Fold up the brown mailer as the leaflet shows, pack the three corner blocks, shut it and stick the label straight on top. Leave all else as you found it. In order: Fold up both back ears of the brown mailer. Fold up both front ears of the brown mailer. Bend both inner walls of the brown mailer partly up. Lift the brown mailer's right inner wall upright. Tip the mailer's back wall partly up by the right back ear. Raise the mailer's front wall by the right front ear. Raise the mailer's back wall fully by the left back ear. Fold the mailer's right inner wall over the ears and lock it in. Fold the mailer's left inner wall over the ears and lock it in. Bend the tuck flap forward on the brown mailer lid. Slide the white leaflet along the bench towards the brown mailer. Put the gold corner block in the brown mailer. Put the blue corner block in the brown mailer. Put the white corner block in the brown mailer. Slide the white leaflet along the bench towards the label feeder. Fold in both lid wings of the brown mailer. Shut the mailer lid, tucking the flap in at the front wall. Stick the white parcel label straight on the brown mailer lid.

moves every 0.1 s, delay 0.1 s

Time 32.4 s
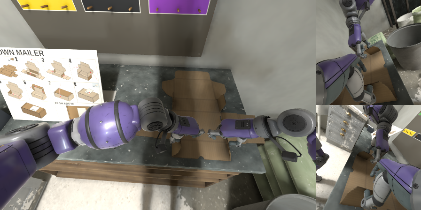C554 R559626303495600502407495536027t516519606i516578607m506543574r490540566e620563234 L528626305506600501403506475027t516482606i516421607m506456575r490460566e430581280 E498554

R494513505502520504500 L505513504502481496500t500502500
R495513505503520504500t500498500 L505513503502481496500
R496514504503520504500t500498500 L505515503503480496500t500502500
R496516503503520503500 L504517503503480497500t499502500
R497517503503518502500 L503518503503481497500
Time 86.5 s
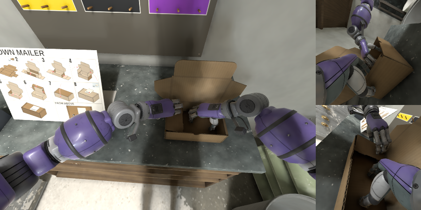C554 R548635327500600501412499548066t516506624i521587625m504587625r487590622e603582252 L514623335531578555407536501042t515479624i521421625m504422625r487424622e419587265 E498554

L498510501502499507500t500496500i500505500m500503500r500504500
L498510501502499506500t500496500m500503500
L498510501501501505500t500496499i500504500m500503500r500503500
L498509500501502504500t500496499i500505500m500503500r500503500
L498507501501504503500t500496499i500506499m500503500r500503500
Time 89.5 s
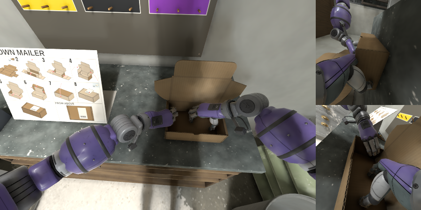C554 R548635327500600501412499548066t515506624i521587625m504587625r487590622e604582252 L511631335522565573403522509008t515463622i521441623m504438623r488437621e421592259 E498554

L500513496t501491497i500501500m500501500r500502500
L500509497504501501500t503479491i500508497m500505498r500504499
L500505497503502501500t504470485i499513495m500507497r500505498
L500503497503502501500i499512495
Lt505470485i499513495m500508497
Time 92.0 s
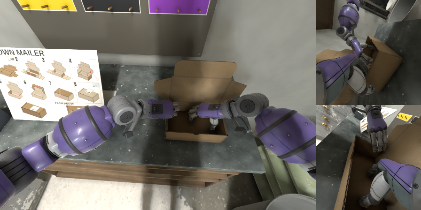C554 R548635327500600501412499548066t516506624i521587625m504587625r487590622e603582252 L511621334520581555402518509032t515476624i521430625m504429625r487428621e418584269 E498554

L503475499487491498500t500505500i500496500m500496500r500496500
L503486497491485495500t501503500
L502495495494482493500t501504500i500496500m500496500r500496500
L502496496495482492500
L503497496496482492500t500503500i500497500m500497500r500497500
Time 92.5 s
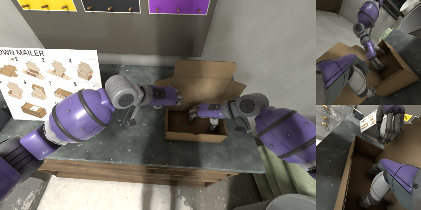C554 R548635327500600501412499548066t516506624i521587625m504587625r487590622e603582252 L512609333516590539403522487043t515482624i521424625m504424625r487424621e420583272 E498554

L503497495496481492500m500498500
L503497495496482492500t500502500i500498500m500498500r500498500
L503497495495482492500t500502500i500498500m500498500r500498500
L502497496495482493500t500502500i500498500
L502497496495481493500t500503500i500498500m500498500r500497500
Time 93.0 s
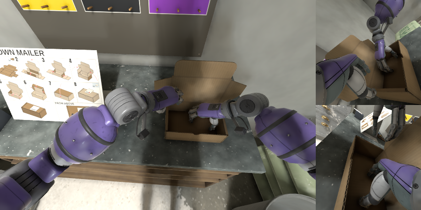C554 R548635327500600501412499548066t516506624i521587625m504587625r487590622e604582252 L513607330517591537417534455049t515485624i521421625m504421625r487420621e426593262 E498554

L503497495496482493500i500498500m500498500
L503497495496482493500t500502500i500498500m500498500
L503496495496482493500t500502500i500498500m500498500r500498500
L503496496496482492500t500502500i500498500m500498500e523510482
L503495496497482492500t500502500i500498500m500498500r501498500e514506489
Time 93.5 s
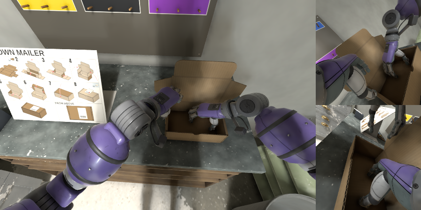C554 R548635327500600501412499548066t516506624i521587625m504587625r487590622e603582252 L514605327517592535439538431055t515488624i521418625m504418625r487418621e438601250 E498554

L503494496498483492500t500502500i500498500m500498500r501498500e507503495
L504489497502485490500t500503500i500497500m500497500r500497500e502501496
L505485498507487489500t500502500e502502491
L505481500512492489500t500503500i500497500m500497500r500497500
L506480501515496490500e499503485
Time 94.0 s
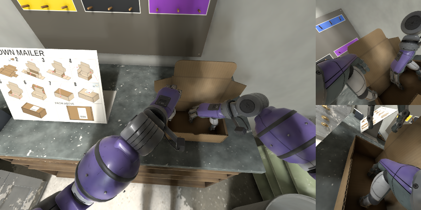C554 R548635327500600501412499548067t516506624i521587625m504587625r487590622e603582252 L516600325522588542472547416062t515492624i521414625m504414625r487414621e443603246 E498554

L505480503518499491500t500503500i500498500m500498500r500498500e496502486
L505481503518500491500i500498500r500498500e497502485
L505481503518500491500t500502500i500498500m500498500
L505481503519500491500t500502500i500498500r500498500
L504482503519501492500t500502500i500498500m501497500r500498500
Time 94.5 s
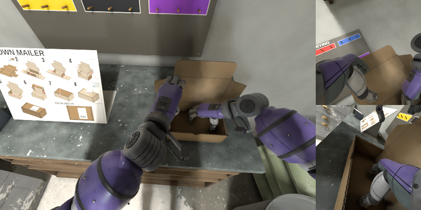C554 R548635327500600501412499548067t516506624i521587625m504587625r487590622e604582252 L519588327534566567485574434068t515495624i521411625m503412625r488411621e443604238 E498554

L504483502518501492500t500502500
L503485502517500493500t500502500i500498500m500498500r500498500e522502477
L503487502515500493500e524501479
L503491502512501495500e523500483
hold
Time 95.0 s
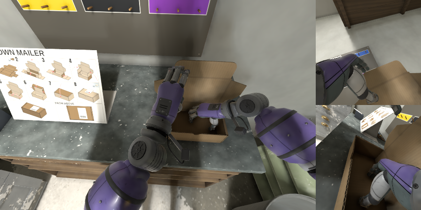C554 R548635327500600501412499548067t516506624i521588625m504587625r487590622e603582252 L521578328542537583496592461073t515497624i521409625m504409625r487408621e452605226 E498554

L501500501
hold
hold
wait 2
L500499501
hold
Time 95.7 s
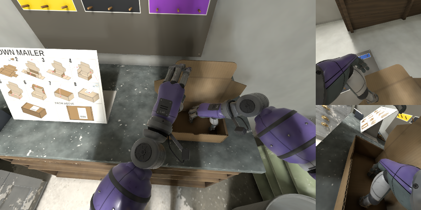C554 R548635327500600501412499548067t516506624i521588625m504587625r487590622e603582252 L521577328543532584498594466074t515498624i521408625m504409625r487408621e455605224 E498554

hold
hold
L501501513e498501515
L502501524e494501530
L502501530e491499538
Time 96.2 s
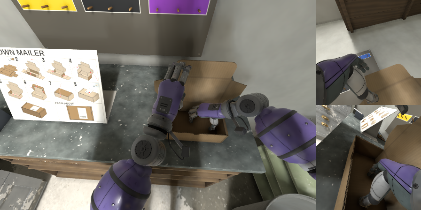C554 R548635327500600501412499548067t515506624i521588625m504588625r487590622e603582252 L522576330543532585498594466074t515498624i521408625m504409625r487408621e455605226 E498554

L503500530e491497537
L502500529e492496536
L502502527t500499500i500501500m500501500r500501500e492495532
L501505518e492496522
L501508507t500497500i500503500m500503500r500503500e493497510
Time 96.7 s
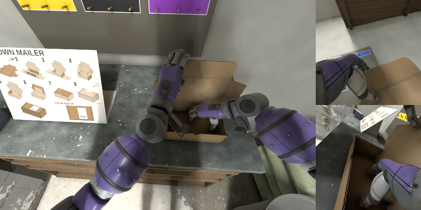C554 R548635327500600501412499548067t516506624i521588625m504587625r487590622e603582252 L523577346543532585498594466073t515497624i521409625m504409625r487408621e451604244 E498554

L501512500t500495500i500503500m500502500e493499503
L501511499501500500500t500498500m500502500e492498504
L500509500507499500500t500496500i500503500r500506500e487496511
L500507500514499499500t501484500i499512501m500505500e480492522
L500507499519500499500t502468496i499523500m500509499e481489528
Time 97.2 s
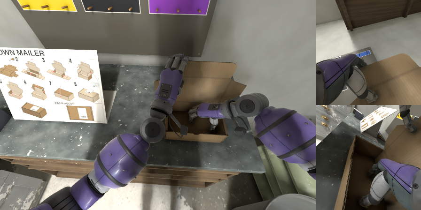C554 R548635327500600501412499548067t515506624i521588625m504587625r487590622e603582252 L522580346542526587499596472069t515493624i521407624m504412625r488413621e446602249 E498554

L500507498519501499500t503459491i499530499m500512499
L500509492513501500500
L500514485t500481493i499528496m500512499r500505500
L499518480499500501500t499501501i499521497m500508499r500510500
L499519479497500500500t497530508i500500501m500498501r500506500
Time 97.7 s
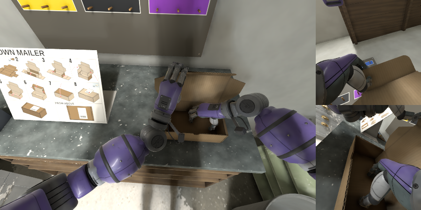C554 R548635327500600501412499548067t515506624i521588625m504588625r487590622e603582252 L522582341543506590500600494009t518452616i521429624m504428624r488418621e440599257 E498554

L499519481498500500500t497532508i501489502r500502500
L499523484t498519505i501493502m500498502r500503500
L500527490t499507501i500498501m500499501r500501500
L501526497t500503500i500499500m500498500r500498500
L501513501t500504500r500499500
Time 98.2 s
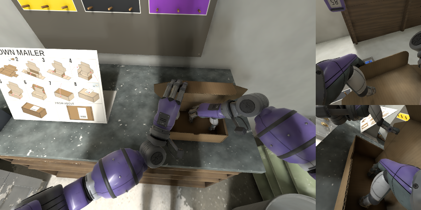C554 R548635327500600501412499548067t515506624i521588625m504588625r487590622e604582252 L522592333543507590500600492046t515481625i521419626m504420626r487420622e438601251 E498554

L501494502t500504500i500500499m501502499
L501484503t500504500i500499500m501502499r500501500
L501483504t500504500i499498500m501500499
L501484504499500500500t500505500i499496500m500497500r500496500
L501484501497500500500t500503500i499497500r500497500
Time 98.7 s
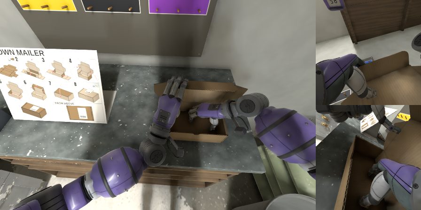C554 R548635327500600501412499548067t516506624i521588625m504587625r487590622e604582252 L522588334543508590500600491054t515487624i521417626m505419625r487419622e437601251 E498554

L500482489491500501500t500504500i500496500m499497500r500497500e502507474
L498479477486500501500i501500500r500498500
L493479475484500501500t500502500
L489481479483499501500t500499500i500501500r500501500e516506450
R501497497 L480484491484499501500t500497500m500501500r500501500e498500478
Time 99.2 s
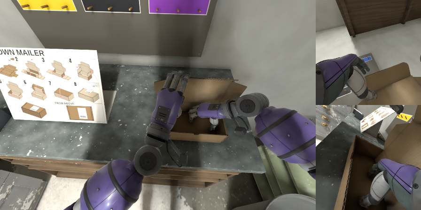C554 R548635327500600501412499548067t516506624i521588625m504587625r487590622e604582252 L521579326543525587499596474061t515491624i521414625m504416625r487415622e440604235 E498554

R501481495 L471487504485500501500t501493500i500503500m500502500e473494510
R500464496r500499500 L463489513484500501500t500498500r500502500e456487532
R499456496t500499500i500501500m500501500r501500500 L458491517482500501500t500495500i500504500m500502500
R505455495500501500500r501500500 L453491520480500502500t500501500i500501500m500501500r500501500
R519463493500505501500r500501500 L451491522480500502500t500498500i500501500r500502500
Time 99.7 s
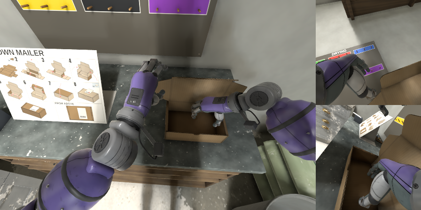C554 R548620324500600501412500548069t515505624i521589625m504589626r488590622e608577252 L502572328542552574497583444053t515486625i521418625m504418625r487417622e426600239 E498554

R533475491501509502500r499500500 L452491521481499502500t500493499i500504500m500502500r500503500e449459532
R542484490501511503500 L453490521481499502500t500501500i500501500m501500500
R546490490501512503500 L453491521480499502500t500494500i500504500m500503500r500503500
R548491490502513503500e520467465 L451490522480500501500t500502500i500501500m500501500r500501500
R548491490502513502500e513475464 L450491522480500501500m500500501r500503500
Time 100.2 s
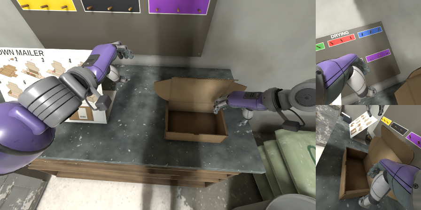C554 R564609320497600502421496561070t515505624i521589625m504590625r487590622e620562241 L479568338539574555495561421049t515483624i521420625m504419625r487420622e400578254 E498554

R548491490502513502500e504489464 L450490523480499501500t500494499i500504499m500502500
R541493492501511501500 L451491522480499501500t500499500i500503500m500504500r500503500
R523497495 L452491522480499501500t500495500i500503500m500502500
R508500498500502500500 L451491523480499502500t500501500i500500501m500501500r500502500
L452491523481500502500i500501500m500501500r500502500
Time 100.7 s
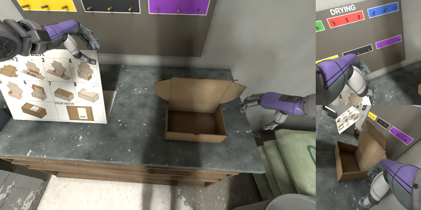C554 R585605317494600507434491574070t515505624i521589625m504590625r487590622e622557226 L453564348537589527496530405041t515480624i521424625m504423625r487424622e387555259 E498554

L452492522481500501500t500493499i500505499m500504499r500503500
L451492522482499501500t500499501i500503500m500504500
L450495522483499501500t500501500i500501500m500502500r500502500
L450498522486500502500t500495500i500504500m500502500
L450502522489500502500t500501500i500501500m500501500
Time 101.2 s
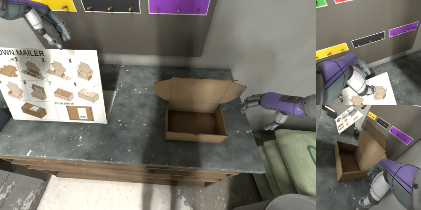C554 R585605316494600507434491575070t515505624i521589625m504590625r487590622e622558225 L424560360535593494496495400036t515478624i521427625m504426625r487427622e390546271 E498554

L450506520493499501500t500498500i500502500
L450510519497499501500t500503500i500499500m500502500
L452512518i500499500
L457512516
L473509510
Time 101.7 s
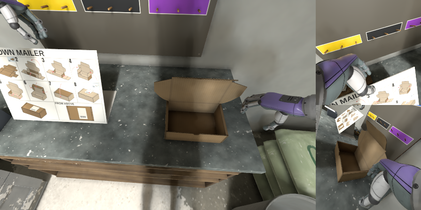C554 R585605316494600507434491575070t515505624i521589625m504590625r487590622e622558225 L400563369535593485495486401034t515478624i521429625m504428625r487427622e398538283 E498554

L489504504
L497502501
hold
hold
hold
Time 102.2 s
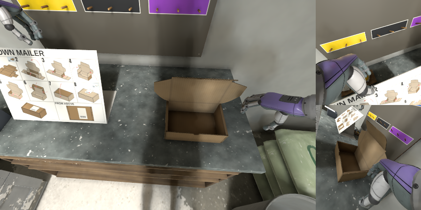C554 R585605316494600507434491575070t515505624i521589625m504590625r487590622e622558225 L395564370534593486496486401034t515478624i521429625m504429625r487427622e401534287 E498554

hold
hold
L500501500
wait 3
R493502500503493498500t500503500i500499500r500497500 L499507496t500499500r500503500
R486504500506486497500t500508500i500496500m500498499r500494500 L499515493t500494499i500503499m500501500r500505500
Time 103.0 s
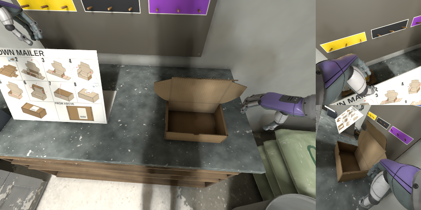C554 R585605316494600507434491575070t515505624i521589625m504590625r487590622e622558225 L395565371534593486496486401034t515478624i521429625m504429625r487427622e401534287 E498554

R482504500507482496500t500504500i500497500m500498500r500498500 L499519492t500499500i500502500m500502500r500503500
R483504500507482496500t500506500i500495500m500495500r500495500 L500518493t500497500i500504500m500504500r500504500
R483504500507482496500i500495500m500495500r500496500 L500518493t500498501m500504501
R484504500508483496500t500505500i500495500m500495500r500495500 L500518492i500504500m500504500r500505500
R484504500508483496500i500495500m500495500r500495500 L499511495t500497500i500504500m500505500
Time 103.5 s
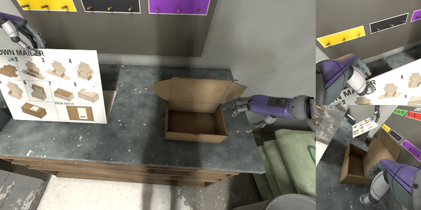C554 R578607317497599516417489554059t515511624i521585625m504586625r487585622e622558229 L395572367534593486496486401028t515475624i521432625m504431625r487432622e397541281 E498554

R483504499507483496500t499504500i500495500m500495500r500495500 Lt500495500i500504500m500506500r500504500
R484504500507483496500t499504500i500495500m500495500r500495500 Li500504500
R485505500507483496500i500495500m500495500r500495500 Lt500496500i500504500m500505500r500504500
R486508500506484497500t500503500i500495500m500495500r500495500 Lt500496500i500504500
R487512500505486497500t500503500i500495500m500495500r500495500 Lt500494498i500503499m500502499r500505500
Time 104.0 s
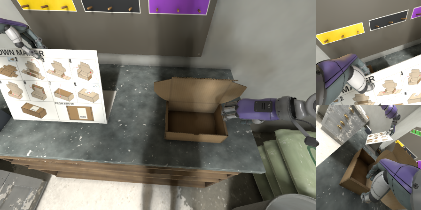C554 R569610317498595530403491521044t515517624i521576625m504578625r487576622e621560233 L394576366534593486496486401015t515469624i521438625m504439626r488438622e396543280 E498554

R491520500504491498500t500503500i500495500m500495500r500496500 Lt501485495i500507497m500505498
R496527500502495499500t500503500i500495500m500495500r500495500 Lt499497500i500504500m500505500r500505500
R499532500t500504500i500496500m500495500 Lt499505502i500501502r500506500
R500530500i500495500m500495500r500495500 Lt499508502i500495501m500503501
R499520499t500504500m500495500 L500502500t500501500i500500499m500501500
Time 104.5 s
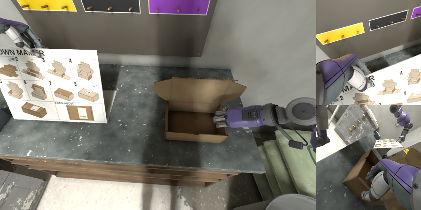C554 R565620317496594534400493506033t515522624i521568625m504570625r487569622e618567235 L394576366534593486496486401003t515463624i521443625m504445625r487445622e396543280 E498554

Rt500506500i500495500m500495500r500495500 L502503499t501487496i500507497m500503498r500503499
Rt500504500m500496500 L511502498t503476492i499514496m500506497r500501499
Rt500506500i500495500m500495500r500495500 L520501497t503474489i499515495m500507496r500501500
Rm500496500 L526500496r501505498e493506491
R501500500t500504500i500495500m500495500r500495500 L526500495i499514494m501508496r501506497
